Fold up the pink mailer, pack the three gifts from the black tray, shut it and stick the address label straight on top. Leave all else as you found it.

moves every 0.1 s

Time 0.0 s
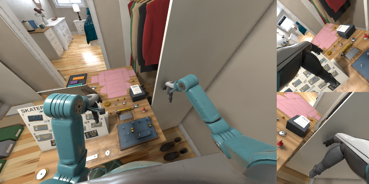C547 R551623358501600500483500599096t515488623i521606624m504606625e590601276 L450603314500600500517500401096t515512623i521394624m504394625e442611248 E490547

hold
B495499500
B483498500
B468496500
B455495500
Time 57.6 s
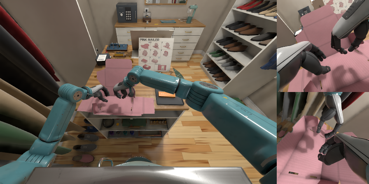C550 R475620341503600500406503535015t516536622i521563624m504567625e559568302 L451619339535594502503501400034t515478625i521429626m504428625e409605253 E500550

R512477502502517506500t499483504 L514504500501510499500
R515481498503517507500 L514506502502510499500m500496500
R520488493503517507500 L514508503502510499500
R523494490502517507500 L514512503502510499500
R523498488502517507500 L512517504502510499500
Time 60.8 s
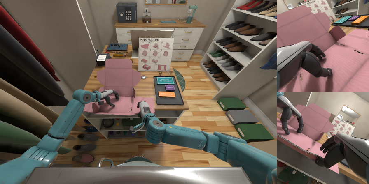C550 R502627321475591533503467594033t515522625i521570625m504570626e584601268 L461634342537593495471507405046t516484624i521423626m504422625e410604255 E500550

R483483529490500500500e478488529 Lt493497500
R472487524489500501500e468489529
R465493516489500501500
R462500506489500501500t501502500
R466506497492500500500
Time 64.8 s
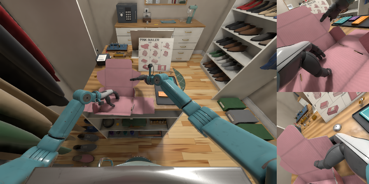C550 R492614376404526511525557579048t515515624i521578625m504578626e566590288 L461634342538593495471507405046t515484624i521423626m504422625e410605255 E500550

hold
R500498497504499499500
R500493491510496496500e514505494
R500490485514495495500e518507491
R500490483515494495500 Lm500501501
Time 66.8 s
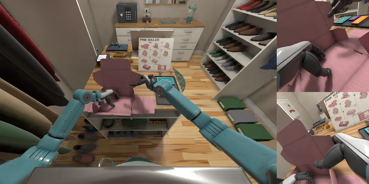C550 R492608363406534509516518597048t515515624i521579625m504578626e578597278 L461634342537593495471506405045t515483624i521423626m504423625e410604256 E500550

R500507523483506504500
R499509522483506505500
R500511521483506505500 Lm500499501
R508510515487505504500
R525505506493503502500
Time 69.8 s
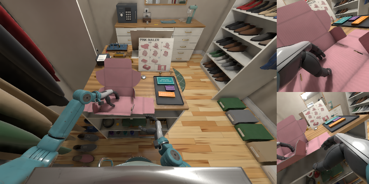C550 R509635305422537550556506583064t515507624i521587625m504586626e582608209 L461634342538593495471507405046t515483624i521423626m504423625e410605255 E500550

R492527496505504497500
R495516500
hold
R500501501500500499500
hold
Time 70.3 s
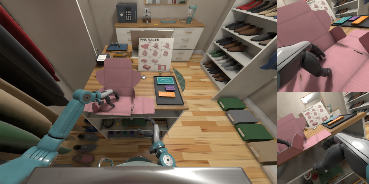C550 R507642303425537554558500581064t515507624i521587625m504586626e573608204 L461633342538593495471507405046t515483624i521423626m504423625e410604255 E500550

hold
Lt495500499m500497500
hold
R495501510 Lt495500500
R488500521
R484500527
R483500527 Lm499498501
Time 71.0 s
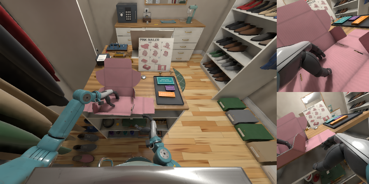C550 R503642310425537554558500581064t515507624i521586625m504586626e569611210 L461634342537593495471507405047t516484624i521423626m504421625e410604255 E500550

R488490520497502496500
R493476510493505490500e497504517 Lm500500501
R492470506490506487500e492504519 Lt495502500
R487471509489506486500e483506528 Lm500501501
R483475515489504486500i501502500e474505534 Lt495503500
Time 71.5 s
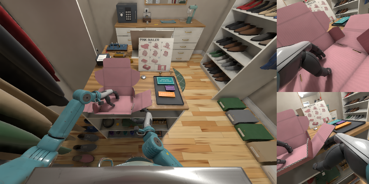C550 R498632317437555554565500576064t515507624i520586625m504586626e563614221 L460633342537593496471508405045t515482624i521423626m504420626e410604255 E500550

R483480519490503487500e470503538 Lm500502500
R485483521492499488500e479500543 Lt495503500
R488485521494495489500e488498542 Lt495503500
R491487516499495488500e492497529 Lm500502500
R493489507506497486500t503501500i502499500 Lt495504500m500503500
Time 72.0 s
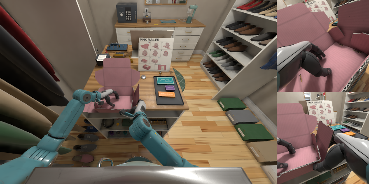C550 R492624325449573546564496577066t513506624i521588625m504586626e553614240 L460633342537593496471508405046t515483624i521423626m504421625e410604255 E500550

R494490501511499485500
R494490500513499485500e503498515 Lm501503500
R493490500513498485500t503502500i501498500e506498519
R494492500513498485500t503502500e503498514
R493492498513497485500i500498500
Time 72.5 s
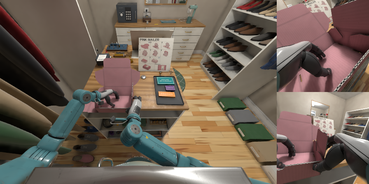C550 R490619326468575559555464575066t514505624i522587625m504586626e554613247 L460633342537593496471507405045t515483624i521423626m505423625e410604255 E500550

R492493498513496486500t503503500 Lt495505500
R492495499510493488500 Lt495505501m499501500
R492496501505488490500i500499500
R492497503501485491500t503503501
R492499504499483492500 Lt496506500
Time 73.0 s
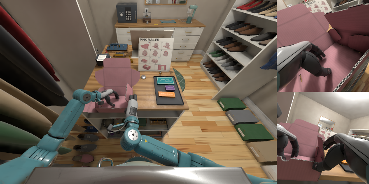C550 R486616326475571566531441575065t516506624i521587625m504586626e558612251 L460633342537593495471507405044t515482625i521423626m504424625e410604255 E500550

R492500505496482492500e519495517
R493502505493483492500t502503500e516493520 Lt496507500
R493503505491485491500e510492520
R492504505490487490500t501503500e505492521
R492505505488488490500i501499501 Lt496507500m500499500
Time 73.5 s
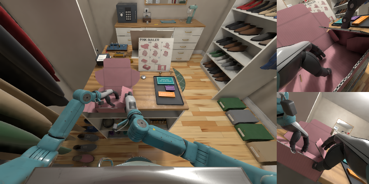C550 R483617327472583549499449586064t517507625i521587625m504586626e564609261 L460634342537593496471507405044t515483624i521423626m504424625e410604255 E500550

R493506505487490489500t500502500
R495505504490493492500
R497504502495497496500t499501500 Lt496508500m500499500
R499504501
Rm500501500 Lm500498500
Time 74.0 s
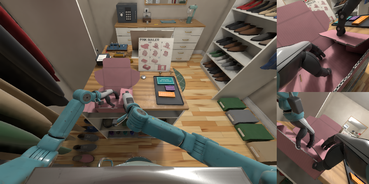C550 R481618327477591536486461591064t516508625i521587626m504587625e563606267 L460634342537593496471507405045t515483624i521423626m504424625e410604255 E500550

Rt499501500
Ri500498500 L500508497t496509501
Rt498500500i500498499 L499495496m500499501
Rm501500500 L497478495499499499500
L495464497499495495500t499502500m500501500
Ri501498500 L494462498496491491500t503495500e499499500
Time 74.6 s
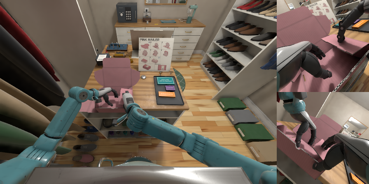C550 R481618327477591536486461591065t515507625i521587625m504588625e563606267 L460625340540592495474506404053t512491625i521423626m504422626e408603255 E500550

L493464498495488489500t503493500
L491465499494487488500
L483471502494487488500
Rm500499500 L475477506494487488500
L469487510494487488500
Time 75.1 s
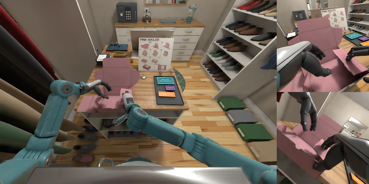C550 R481618327477591535486461591065t515507625i522587625m504588625e563606267 L453608341559580498497499400046t514484625i521423626m504423625e407603255 E500550

Ri500498501 L465494512495487488500
Rm500498501 L464498512495487488500
L464499512495487488500
Ri499499500 L464500513494487488500
Rt499500499 L464500513494487488500
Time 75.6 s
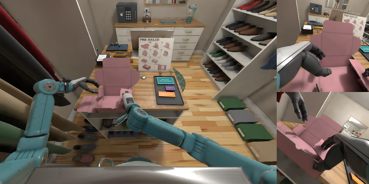C550 R481618327477591536486461591065t515507625i521586626m504587626e563606267 L436605347574567506518489402046t514484625i521423626m504423625e404602254 E500550

L465500514494487489500
L467502517495487489500
L473505523495487489500
Rt500500501 L480509528495487488500
Rt501500501m500498500 L489511532494487489500
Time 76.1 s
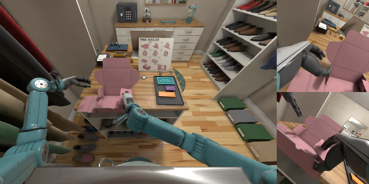C550 R481618327477591536485461591065t514507624i521586626m504587626e563606267 L420606357585550518536473411046t514484625i521423626m504423625e404599260 E500550

Ri501500500 L496514534495488490500
L499514535497492494500
L501513534499497498500
L509507522498502499500
L519502508497505497500
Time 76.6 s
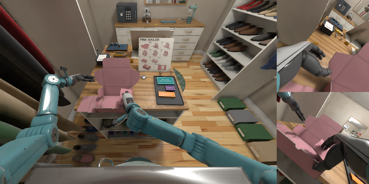C550 R481618327477591536485461591065t515506625i521586626m504587625e563606267 L419612375588540525541461418046t514484625i521423626m504423625e409594274 E500550

Rt500501500 L524499500496508494500
Ri500500499m500498500 L526498499495510492500
L525497500494511492500
L523497499495510493500
Rt500502500 L515492491501508498500
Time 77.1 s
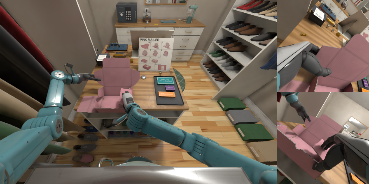C550 R481618327477591536485461591065t515506625i521586625m504587625e563606267 L433610374596529506521449416046t514484625i521423626m504423625e412590281 E500550

Ri500501501 L505485483508506504500
Rm500498500 L500483478512506507500
L500484477513506508500
L501487477513505508500i500500499
L501488476514505508500
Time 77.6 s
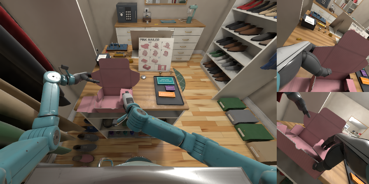C550 R481619327477591535485461591066t515506624i521587626m504587625e563606267 L434603363592540503517469406046t514484625i521423626m504423625e410597270 E500550

L500490474514505508500
L500493473513505508500
L500496474511504506500
L500497476507503503500e501510478
L500499485503502501500
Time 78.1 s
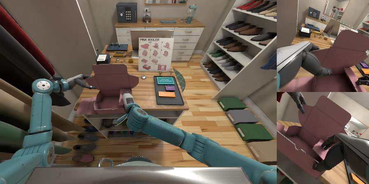C550 R481619327477591535485461591065t515507624i521587626m504587625e563606267 L434600349586550507513492401046t515484625i521423625m504422625e408603257 E500550

L501500495
L501500500500500500500
hold
Lm500501500
R500502501499500499500t501502500
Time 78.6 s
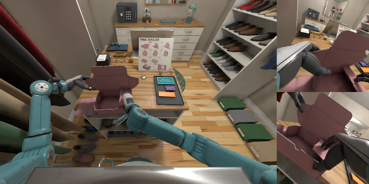C550 R481619327477591535485461591065t515506624i521587626m504587625e563606267 L434600348586550507512493401046t515484625i521423625m504422625e409604255 E500550

R498502503498498495500
R496503505497495490500t501502499
R494504505496493487500 Lm500502500
R494505505495493487500m500499500
R495506504492495488500
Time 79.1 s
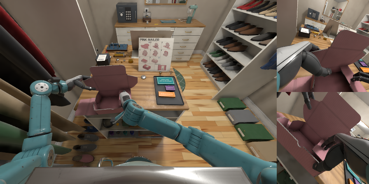C550 R479620329491595529471470591064t516507624i521587626m504586625e559602273 L434600348586550507512493401046t515484625i521423625m504423625e409604256 E500550

R497508503489496489500
R498509503488497490500t500502501 Lm501501500
R498510503487497490500m501500501e486488514
R498510503487497490500m501501501e487484518
R498509503488498491500e489481519 L498500500
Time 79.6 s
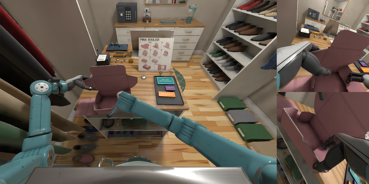C550 R479624329507599511462493592064t516507624i521587626m504586625e551596281 L434600348586550507512493401046t515484625i521423625m505423626e409604256 E500550

R499505502492499494500e493487513 L488499499502497505500
L476498498503494510500m499500499
Rt499500500 L469498497504492513500
Rm499500500 L467499496504492514500
Rt499499500 L471506494504492515500
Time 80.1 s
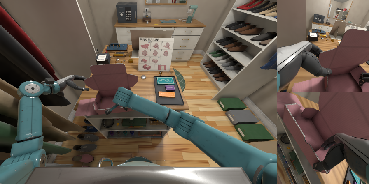C550 R479625330514599502461504592064t515508624i521587626m505587625e549592284 L424599347577562517522500402046t515484625i521423625m504423625e403602251 E500550

Rt500499500 L477515491504492514500
L487525489504492513500i500500501m500500501
R501501499499499500500t500497500i500502500m499503501 L497532488504493511500
R502501496500496499500t500492500i500507500m499509500e507497504 L506539488503496507500
R504501493500493499500m500510500e513494507 L511544489
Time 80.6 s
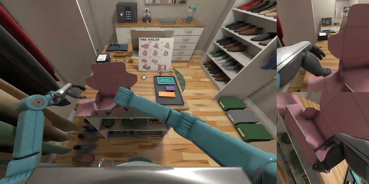C550 R479625329514599502458504591070t515505624i522589626m504590626e551592285 L416614342557576532534514407046t515484625i521422626m504423626e407607237 E500550

R506500491500491498500m500508500e515495506 L513545493
R506500490500490498500m500505500 L513543496
R505501490500490498500 L509536498
R505501491500491498500m500499500 L504527499
R503500494500494499500m500497500 L501514500
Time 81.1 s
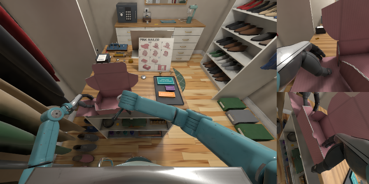C550 R482625324517598506443505582082t515499624i522594626m504600625e557591286 L420633340557575533534515407046t517483625i521422626m504423626e414610232 E500550

R502501498m500496500 L501509499
Rm501496500
R500501501m501495500 Lt495502500
R500500501499499500500 Lt494502499
R503501502499493500500m500495500 Lt493502499
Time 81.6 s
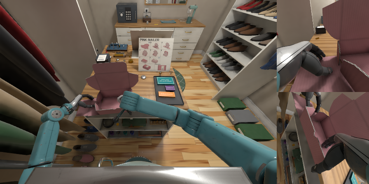C550 R482625324517598506441505581081t515499624i522594626m505596625e558592286 L420634340557575533534515407045t519482625i521422626m504423625e414610232 E500550

R506501504500486500500 Lt492503499
R508501505500482500500 Lm499500500
R508501505500481500500m499497500 Lt491502500
R508502506500481500500 Lt490502500
R508502506500481500500
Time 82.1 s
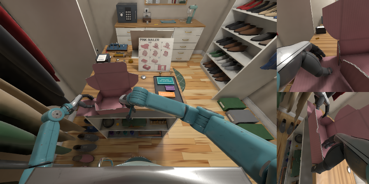C550 R486626326514598512419505558079t515499624i521594626m504594625e568589288 L420634340557575533534515407045t518483624i521422626m504422625e414610232 E500550

R507502507500482501500 Lt489503500
R506502508500482502500m499499501 Lt489503500
R506502509500481502500 Lt488503500
R506502509501481501500t500502500i500499500m500499501
R503502507500486501500t500508500i500494500m500499500 Lt487504500
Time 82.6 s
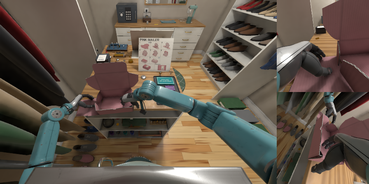C550 R489626329507598516404502527079t515500624i521594626m504593626e575584291 L420634340557575533534514407045t518483624i521422626m504422625e414610232 E500550

R500502506499490501500t500512500i500489500m501500500 L500508500499501501500
R498501505498492500500t500512500i500489500 Lt486504499
R498501505498493500500t500501500i499500500m500499500 Lm501500501
R498501505498493500500t500502500i499499500m500497500 Lt486504499
R498501505498493500500t500504500i499497500m500494500 Lt485504499
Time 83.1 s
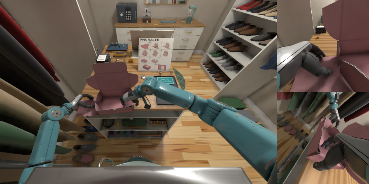C550 R489627331503599515401501513065t515510625i521587626m504593626e575582293 L420634341558575532534514407045t517483624i521422626m504423625e414610232 E500550

R497501505498493500500 Lt485505499
R498501505499493501500i500495500m500496500e497493506
R498501506499493501500t500504500i500495500m500496500e496494505 Lt484505498m500500499
R498501506498493500500t500504500i500495500m500496500
R498500505498493500500i500495500
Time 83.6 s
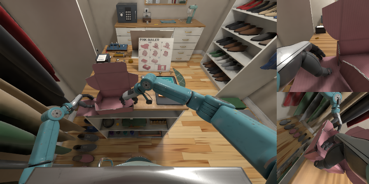C550 R487627334500599512400500499054t515516625i521584626m504586626e572579295 L420633341558575532534513407045t517483624i521422626m505423625e414610233 E500550

R498501505499493500500t500504499i500494499m500496499 Lt484505499
R498502504499496500500t500504499i500494499m500496499
R498503503t500504499 Lt483505499
R499504503t500505500i500495500m500497500
R501506502t500506499
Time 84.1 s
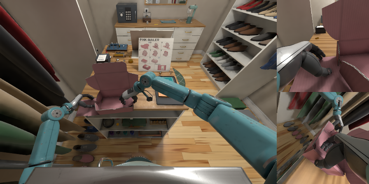C550 R487627335499599510400500491046t516519624i521579625m505580625e569578296 L420633341558575532534513407045t516483624i521422626m505423625e414610233 E500550

R502506501t500508499i499495500m500497500 Lt483506498
R502506501t500509499i499494500m500497500
R502504501t500508499i499493499m500497500
R503502502500500501500t501509499i500492499m500496500
R503501502500500502500t501509499i500491499m500496500
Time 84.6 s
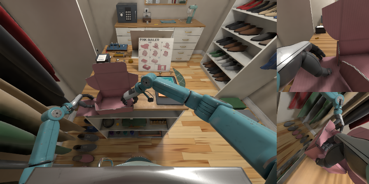C550 R488629335499599510400499491035t515526623i521575625m505576625e570579295 L420633341558575532534513407046t516483624i521422626m505423625e414610233 E500550

R503500502500500503500t501509498i500490498m500496499 Lt482506498
R503499501499500504500t500510498i500490498m500495499
R503499501499500505500t500511497i500490498m500495499 L499509498
R503499501500500505500i500490499
R502499501500500505500t500510497i499490498m500496499
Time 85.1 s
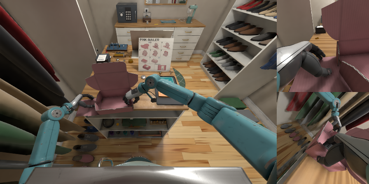C550 R490629335491599510401492491020t516533622i521568624m505569624e574581293 L420633341558575532534513407046t515483624i521422626m505423625e414610232 E500550

R501499501499500504500t501510498i499490498m500496500
R500499501499499504500t501510497i499489497m500496499
R500499501500500504500t501511497i500488497m500496500
R500499501500500504500t501513496i500488497m500495499
R499498501499500504500t501513496 Lt482507498
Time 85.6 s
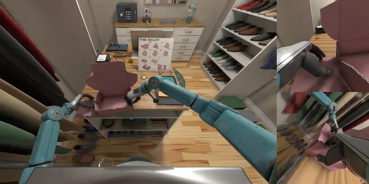C550 R490628336483598509402484491012t516537622i521563624m505565624e576583291 L420633341558575532534513407046t515483624i521422626m505423625e414610232 E500550

R499499501499500503500t501515495i499487496m500495498
R499499500500500503500t501516494i499486495m500494498
R499499500500500503500t501517494i499485495m500493498
R499499501t502518494i500484495
R498499501499500502500t502518493i500485495m500494498
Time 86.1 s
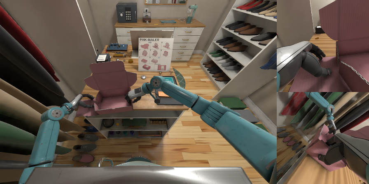C550 R491627336479597509403479491005t515540621i521559624m505561623e577584290 L420633341558575532534513407046t515483624i521422626m505423625e413610233 E500550

Rt502519493i499486495m500494498 Lt483507498
Rt502520492i499485494m500493498
R498501500t502522490i499484493m500492497 Lt484508498
Rt503523490 Lt484508499
Lt485508499
R497502500501499496500t502519492i498486494m500493497
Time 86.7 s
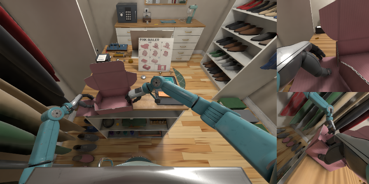C550 R491627336477597508403478492004t515540622i522558624m504560624e577584290 L420633341558575532534513407046t515483624i521422626m505423625e413610233 E500550

R496504500501499491500t501515494i499488496m500494498
R495505500501500489500t501513495i499490496m500495498
R495506500501500488500t501512496i500491497 Lt486508498
R496506500501500488500t501511496i499493497m500497499
R496505500501500489500i499494498m500498499 Lt486508499
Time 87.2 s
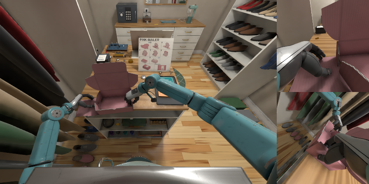C550 R490629336496599510400497491005t515538623i521557624m504558623e573580294 L420633341558575532534513407046t515483624i521422626m505423625e413610233 E500550

R497504500501500492500i500495498m500499500 Lt487508499
R498504500t500511496
Ri500496499
hold
Rt500509497i500497499 Lt487508499
R498503500t500503499i500499499m500499500
R498502500t500499500i500500499m500501500 Lt488508499
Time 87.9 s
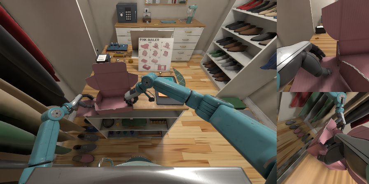C550 R490629336502599511400503491006t515537623i521557624m504559623e571579295 L420633341558575532534514407046t516483624i521422626m505423625e413610233 E500550

R498501500t500499500i500501500
R499499500499501500500t500499500i500502500m500503500
R500490501499506504500t500499500i500503501m500503500 Lt488508499
R500480501498512508500t500497499i500504500m500504500
R501475501498515510500i500502500m500502500e521500496
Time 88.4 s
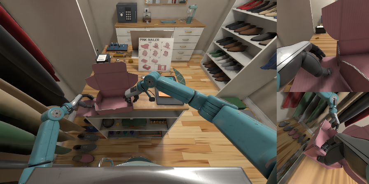C550 R490623336496599510400496503014t515533623i521561624m504563623e574579294 L420633341558575532534513407046t516483624i521422626m505423625e414610232 E500550

R501475501498515511500t501497500
R501480503499515509500t501497501i500501501
R500488504500516507500t500497501i500503501m500502501
R498493506500517507500t500497501i500504501
R498495507501517507500m500503502
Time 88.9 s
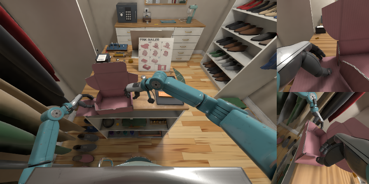C550 R490615337484598512407480532021t515529624i521565625m504565624e582581291 L420633341558575532534514407046t516483624i521422626m505423625e414610232 E500550

R498496507501518506500m500502501
R498495507501518506500t500499500i500501500 Lt488508500
R498495507501518506500
R498496507501518506500
R498496507501518506500
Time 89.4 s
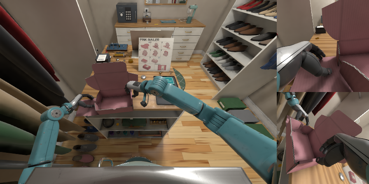C550 R489612341478595520426470560023t515528624i521566625m504566625e581588285 L420633341558575532534514407046t516483625i521422626m505423625e413610232 E500550

R498496507501518506500
R496498506501518506500
R496502505501519505500
R497506503501518505500 Lt488508499
R498510500501516505500
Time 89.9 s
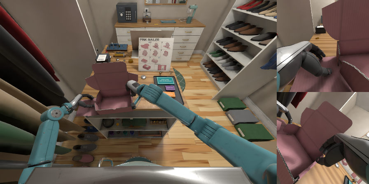C550 R488612344476592530453462580024t515528624i521566625m504566625e573598278 L420633340558575532534514407046t516483625i521422626m505423625e413610232 E500550

R498511500501510503500
R499512500
R499513501
R500514501
R500514501t500497501 Lt488509499
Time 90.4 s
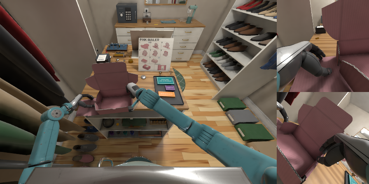C550 R487616344476591532459460582019t516532623i521566625m504566625e570602274 L420633341557575532534514407045t516483624i521422626m505423625e413610233 E500550

Rt499494502
hold
Rt499490503 Lt488510499
Rt499488503
Rt499486503 Le497498497
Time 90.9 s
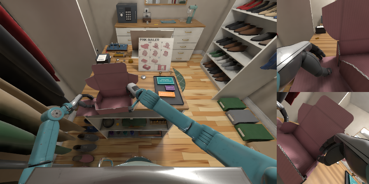C550 R487616344476591532459460582016t516535623i521566625m504566625e570602274 L420633341557575532534514407045t516483624i521422626m505423625e414610233 E500550

Rt499485503 Le489495495
Rt499483503 Le484493494
Rt498482503
Rt498481503
Rt498480503
